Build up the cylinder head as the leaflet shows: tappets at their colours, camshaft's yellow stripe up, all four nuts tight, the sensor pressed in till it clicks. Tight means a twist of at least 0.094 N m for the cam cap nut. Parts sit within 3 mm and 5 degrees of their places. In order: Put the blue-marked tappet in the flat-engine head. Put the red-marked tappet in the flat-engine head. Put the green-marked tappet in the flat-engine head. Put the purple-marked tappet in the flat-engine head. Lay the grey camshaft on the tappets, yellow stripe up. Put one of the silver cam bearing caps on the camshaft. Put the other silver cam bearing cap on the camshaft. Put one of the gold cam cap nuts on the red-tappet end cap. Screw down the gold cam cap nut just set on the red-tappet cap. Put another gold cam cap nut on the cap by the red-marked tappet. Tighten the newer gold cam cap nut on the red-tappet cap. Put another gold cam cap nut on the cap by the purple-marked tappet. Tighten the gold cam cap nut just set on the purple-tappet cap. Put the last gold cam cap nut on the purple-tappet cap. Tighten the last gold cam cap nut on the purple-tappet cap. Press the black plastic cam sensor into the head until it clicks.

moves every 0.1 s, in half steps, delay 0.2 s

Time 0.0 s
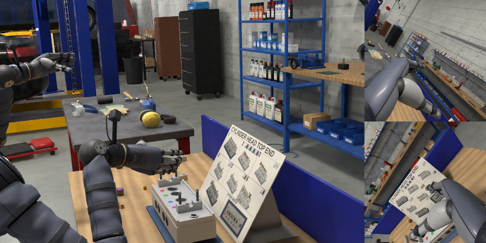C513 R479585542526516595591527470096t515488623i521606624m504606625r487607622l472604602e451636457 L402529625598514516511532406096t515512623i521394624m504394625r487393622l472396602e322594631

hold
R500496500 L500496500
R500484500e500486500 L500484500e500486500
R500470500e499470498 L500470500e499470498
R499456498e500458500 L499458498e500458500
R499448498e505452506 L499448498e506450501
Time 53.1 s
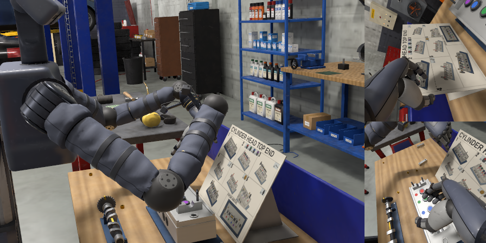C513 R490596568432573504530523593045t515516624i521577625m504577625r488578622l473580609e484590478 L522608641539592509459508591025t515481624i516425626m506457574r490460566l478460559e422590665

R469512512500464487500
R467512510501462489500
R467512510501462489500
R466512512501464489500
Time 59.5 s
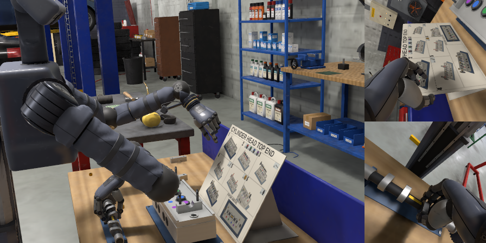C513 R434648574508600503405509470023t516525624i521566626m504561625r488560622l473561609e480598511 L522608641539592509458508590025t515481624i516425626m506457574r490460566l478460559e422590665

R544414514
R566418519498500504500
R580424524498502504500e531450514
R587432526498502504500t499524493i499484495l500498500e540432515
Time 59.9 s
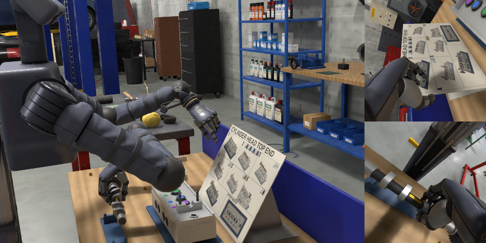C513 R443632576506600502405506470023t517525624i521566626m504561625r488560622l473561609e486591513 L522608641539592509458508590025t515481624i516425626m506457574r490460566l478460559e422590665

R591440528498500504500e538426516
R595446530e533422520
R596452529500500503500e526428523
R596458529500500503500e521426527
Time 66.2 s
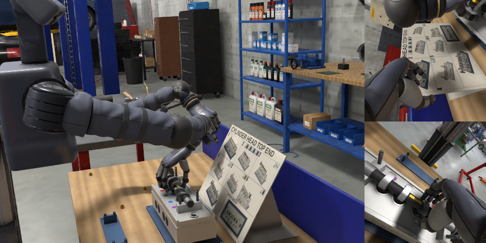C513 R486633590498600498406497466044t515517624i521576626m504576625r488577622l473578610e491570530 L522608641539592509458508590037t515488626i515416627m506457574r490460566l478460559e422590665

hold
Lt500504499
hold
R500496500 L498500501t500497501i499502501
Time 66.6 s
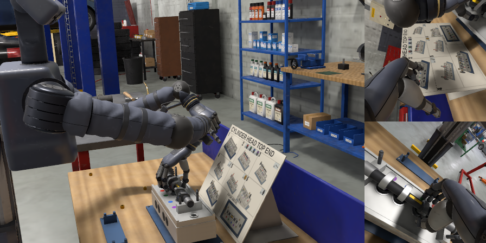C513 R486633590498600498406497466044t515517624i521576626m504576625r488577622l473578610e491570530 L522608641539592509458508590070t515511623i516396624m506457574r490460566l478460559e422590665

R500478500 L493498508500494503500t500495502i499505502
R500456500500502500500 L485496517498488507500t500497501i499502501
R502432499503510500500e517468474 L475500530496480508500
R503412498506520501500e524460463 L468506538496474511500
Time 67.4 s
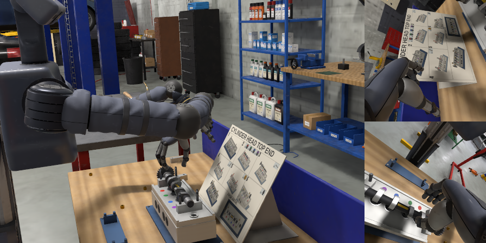C513 R488608590498600505401499484044t515517624i521576626m504576625r488577622l473578610e497560519 L513611651525596512435507576066t515509624i515398625m506457574r490460566l478460559e413590669

R532422495512536499500e512468450 L473520537490466513500
R538428496512538499500e510468454 L474520535489466511500
R545436495513538497500e507472454 L475520533487466510500
R551444493512536496500 L475520530487466510500
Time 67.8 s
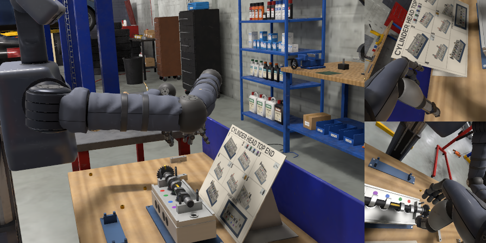C513 R497589590503599515401500516044t515517624i521576626m504576625r488577622l473578610e500553509 L506616660513599509416506554066t515509624i515398625m506457574r490460566l478460559e406591671

R556452494511536494500 L478522530487466510500
R562460495511536494500 L478520530486466508500
R571470493512536493500 L476522531487466506500
R578478492511536491500 L477522529487466506500
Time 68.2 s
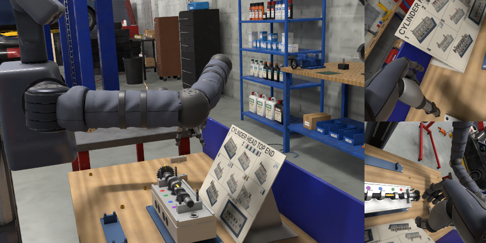C513 R509579588511597522409502541044t515517624i521576626m504576625r488577622l473578610e501549501 L500620666505600501405504530066t515509624i515398625m506457574r490460566l478460559e400592672

R583490493510536490500e500488477 L478526527487466506500
R589502494508536491500 L478526530485466504500
R589520494508534491500 L475530530484466502500
R582532494508530491500 L475532530484466502500
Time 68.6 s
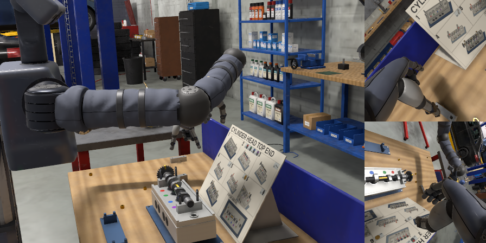C513 R526577587522595524421503562044t515517624i521576626m504576625r488577622l473578610e501547497 L496625671503600492400503508066t515509624i515398625m506457574r490460566l478460559e394594672

R559540494507524492500 L477534529486466501500
R536538497503516495500 L477536529484466500500
R514524499502508496500 L475542527484466500500
R503508500 L475548527486468498500
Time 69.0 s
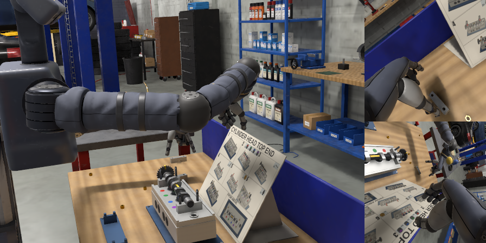C513 R540585586531592523434503575044t515517624i521576626m504576625r488577622l473578610e501551495 L491632677506598481402502482066t515509624i515398625m506457574r490460566l478460559e386597671

L480552523488468497500
L484554518488470497500
L490546510490476497500
L495534504493484498500
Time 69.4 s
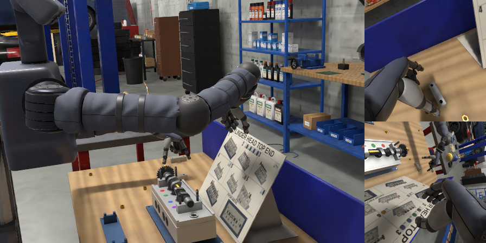C513 R540586586532592523435504576044t515517624i521576626m504576625r488577622l473578610e500552495 L487643682513595473409501459066t515509624i515398625m506457574r490460566l478460559e380601667

L498518501496492498500
hold
hold
hold
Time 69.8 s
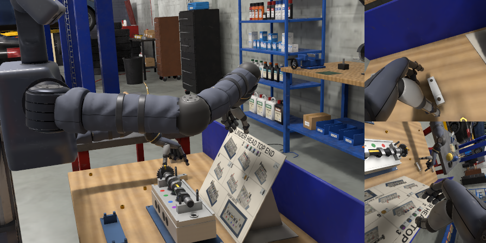C513 R540586586532592523435504576044t515517624i521576626m504576625r488577622l473578610e500552495 L486648682516594470412500452066t515509624i515398625m506457574r490460566l478460559e379604665

L502510496
L504524492
L505536491
L505540491t500496500i500506500
L504536489t500495500
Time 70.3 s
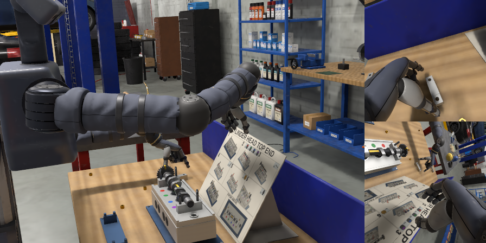C513 R540586586532592523435504576044t515517624i521576626m504576625r488577622l473578610e500552495 L487653681516594470412500452066t515509624i515398625m506457574r490460566l478460559e380605663

L501530492t500495500i500506500
L501518494t500495500i500506500
Lt500495500i500506499
Lt500495500i500506497
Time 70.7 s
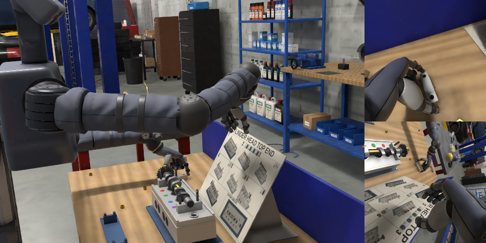C513 R540586586532592523435504576044t515517624i521576626m504576625r488577622l473578610e500552495 L488659679516594470412500452055t515502624i515407625m506457574r490460566l478460559e381607661

Lt500495499i500501500
L500494500t500494501i501506501
L500478500t500486501i501515502m500500497r500500498l501500498
L500458500t501480500i502525499r500500497
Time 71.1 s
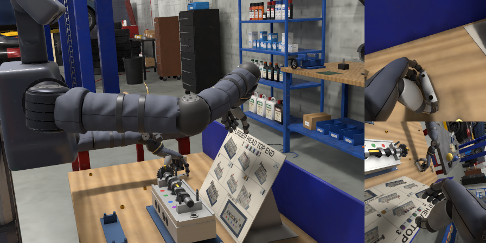C513 R540586586532592523435504576044t515517624i521576626m504576625r488577622l473578610e500552495 L488658679516594470412500452051t515499624i515409624m506457574r490460566l478460559e381607661

L501434492500502500500t501477500m500500497l501499497
L501416479500504500500t502476500i502522497m500500497r500500497
L503408462500506500500m500500497r500500497l500500498
L504408443500508500500m500500497l500500498
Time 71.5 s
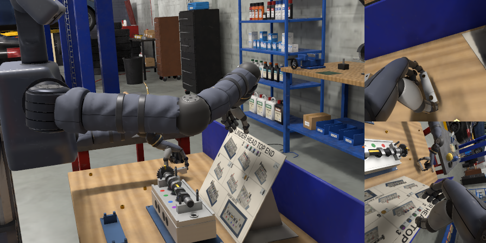C513 R540586587532592523435504576044t515517624i521576626m504576625r488577622l473578610e500552495 L488646677516594470411500454049t515499624i515412625m506456571r490460563l479460556e380605664

L506416429500508500500m500500497r500500497l500500498
L507424418498508501500
L508434410498506501500m500500497r500499497l500499498
L507442405500506500500
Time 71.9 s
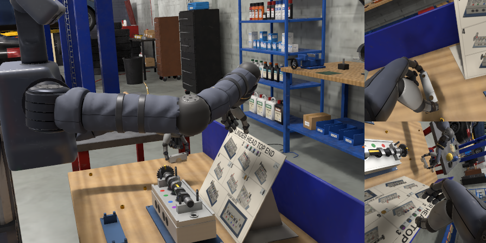C513 R540586586532592523435504576044t515517624i521576626m504576625r488577622l473578610e500552495 L489628663514594470409500458050t515499625i515412624m506456567r490460559l479460554e382603666

L508450400500508500500m500500497l500499498
L508456397498508501500m500499498r499499498l500499498
L508462397498508501500
L508466394500506500500
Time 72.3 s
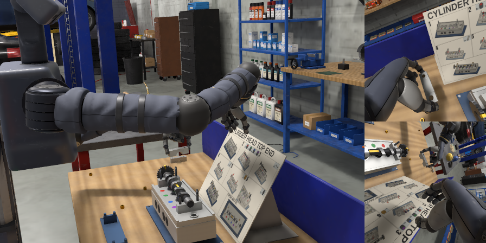C513 R540586586532592523435504576044t515517624i521576626m504576625r488577622l473578610e500552495 L491616639512594469407500463050t515499625i515412624m506456563r490459557l478458551e390605663

L509472391499506498500m500499499r500498499
L509476391497506500500
L509480391498506501500
L508482390500504500500
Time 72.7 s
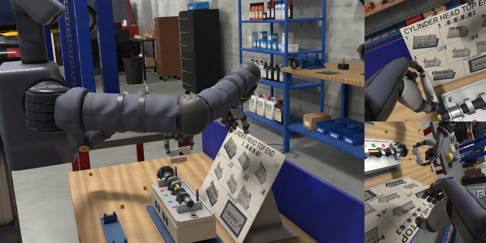C513 R540586586532592523435504576044t515517624i521576626m504576625r488577622l473578610e500552495 L493610616511594468406500467050t515499625i515412624m506455562r490457555l478458551e402609656

L508488390500504500500
L508492390500504500500
L508496390
L506498388500502500500e554500442
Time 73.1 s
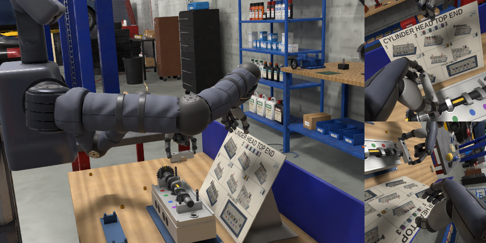C513 R540586586532592523435504576044t515517624i521576626m504576625r488577622l473578610e500552495 L495608595510594468405500469050t515499625i515412624m506455562r490457555l478458551e415612643

L506504388e560480466
L509512391500502500500e565466482
L508522400e554474475
R498500501 L506528411e533492458
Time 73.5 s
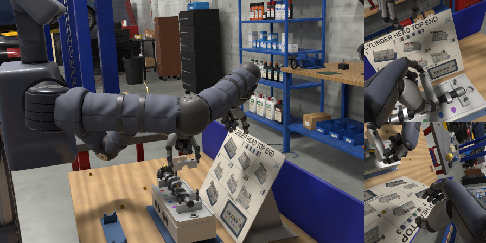C513 R540586586532592523435504576044t515517624i521576626m504576625r488577622l473578610e500552495 L496609571510594468404500470050t515499625i515412624m506455562r490457555l478458551e428608634

L503532436
L500534462
L499522486
L500508497
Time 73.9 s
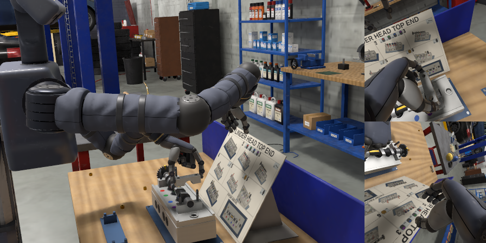C513 R540586586532592523435504576044t515517624i521576626m504576625r488577622l473578610e500552495 L497616557510594468404500471050t515499625i515412624m506455562r490457555l478458551e432608627

hold
hold
L500502500500502500500
L501506502
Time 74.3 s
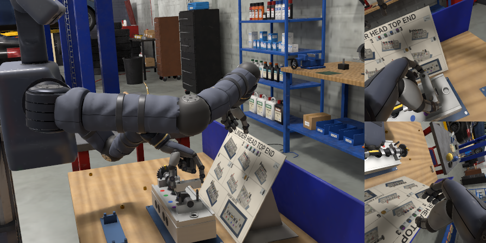C513 R540586586532592523435504576044t515517624i521576626m504576625r488577622l473578610e500552495 L498617556510594468404500471050t515499625i515412624m506455562r490457555l478458551e431609627

L501512502
L501516502
L500522500
L500528500
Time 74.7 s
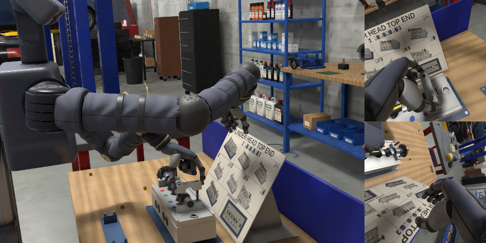C513 R540586587532592523435504576044t515517624i521576626m504576625r488577622l473578610e500552495 L498620557510594468404500472050t516499625i515412624m506455562r490457555l478458551e430609627

L500530500
L498528501
L498524501
L500518500t501482500i500516499
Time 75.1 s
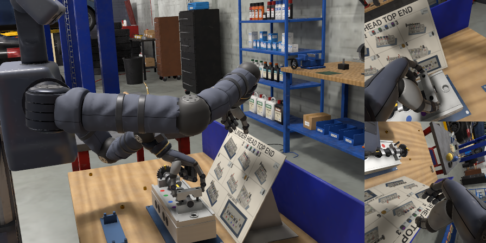C513 R540586586532592523435504576044t515517624i521576626m504576625r488577622l473578610e500552495 L498625557510594468404500472050t516499625i516412624m506455562r490457555l478458551e428611628

L500510500t500494500i500505500
Lt500501500i500499501
Lt500502500i501498502
L500500500t500503500i501497501
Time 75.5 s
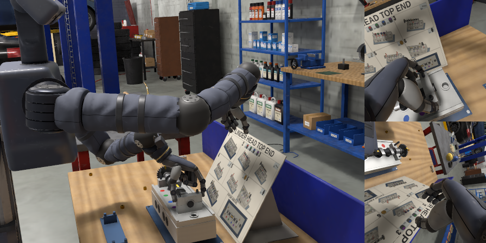C513 R540586586532592523435504576044t515517624i521576626m504576625r488577622l473578610e500552495 L498628557510594468404500472053t516501624i515410624m506455562r490457555l478458551e426612628

Lt500504500i501497501
Lt500508500i500490500m500501505r500502504l500502503
Lt499505500m500502507r500501503l500501503
Lm500501508r500502507l501502506
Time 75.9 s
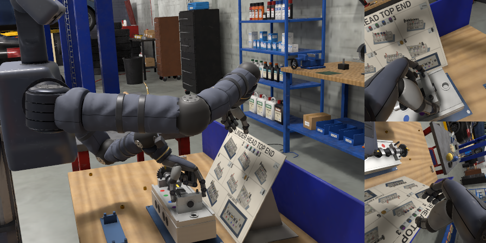C513 R540586586532592523435504576044t515517624i521576626m504576625r488577622l473578610e500552495 L498628557510594468404500472060t516505624i516405626m506455563r490457556l478458551e426612628

Lm500501507r500501504l501501503
Lm500500505l500500502
Lr500500502l500500502
Lr500500502
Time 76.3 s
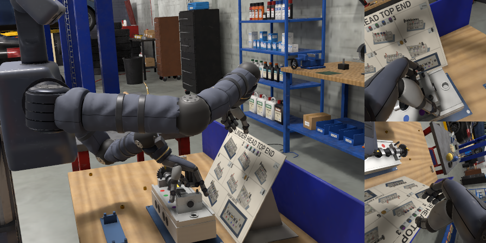C513 R540586586532592523435504576044t515517624i521576626m504576625r488577622l473578610e500552495 L498628557510594468404500472065t515508624i516399625m506457574r490459562l478460556e426612628

Li499500500r500500502
Lr500500502l500500501
L500496500r500500502l500500501
L500480500
L498462501e521486501
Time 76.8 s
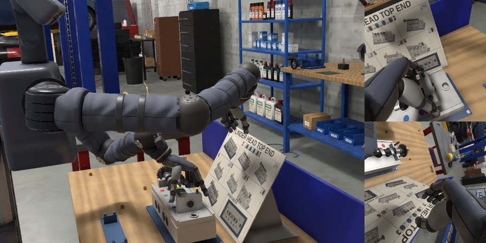C513 R540586586532592523435504576044t515517624i521576626m504576625r488577622l473578610e500552495 L498628557510594468404500472065t515508624i515399625m506456574r490459565l478460558e426612628

L499454508503500500500l501501501
L499458521t500501500i500499500
L499464547504500502500
L497474574507500502500
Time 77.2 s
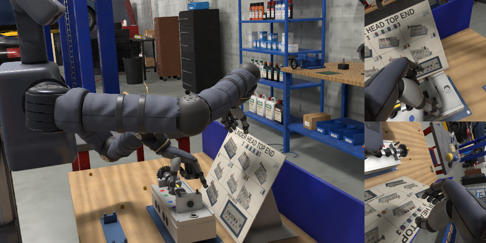C513 R540586586532592523435504576044t515517624i521576626m504576625r488577622l473578610e500552495 L498618560509595469404500472066t515509624i515399625m506456574r490459566l479461560e430609629

L496482595507500502500
L496486605507500502500e474480577
L495490611510500503500
L497492609510500503500
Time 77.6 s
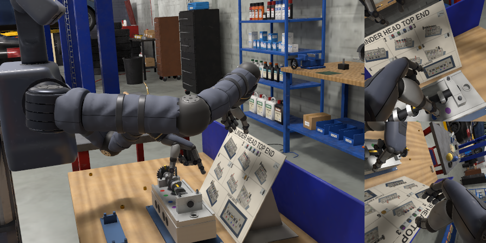C513 R540586587532592523435504576044t515517624i521576626m504576625r488577622l473578610e500552495 L497615581508596474404500471066t515509624i515399625m506456574r490459566l479461560e427606642

L496496608510500503500
L496498608511500504500
L494500609511500504500
L495500611511500504500e455464563
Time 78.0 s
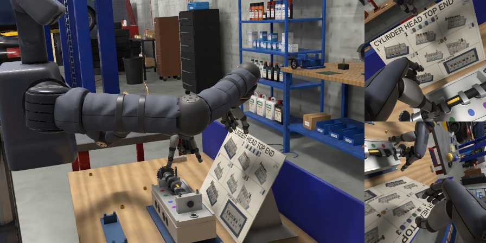C513 R540586586532592523435504576044t515517624i521576626m504576625r488577622l473578610e500552495 L496614601506598481404500472066t515509624i515399625m506456574r490459566l479461560e418601657

L497500609512500503500e455462559
L497502609512500503500e456462550
L494506606514500504500e455466546
L496506608514498504500
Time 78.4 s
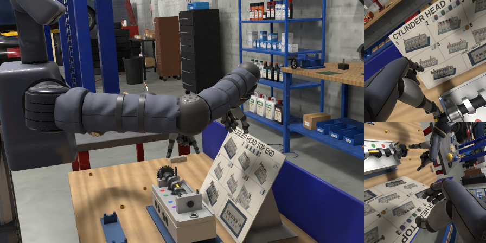C513 R540586587532592523435504576044t515517624i521576626m504576625r488577622l473578610e500552495 L495614628503599490404500472066t515509624i515399625m506456574r490459566l479461560e408593669

L496506608512498503500
L496506608512500503500
L496508608514500504500
L496510608515500503500
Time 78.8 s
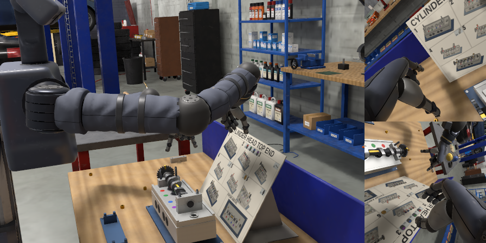C513 R540586587532592523435504576044t515517624i521576626m504576625r488577622l473578610e500552495 L493616652500600500404500471066t515509624i515399625m506456574r490459566l479461560e399586677

L497512606515500503500
L497514606514500504500
L496514608512500503500
L496516608512498503500
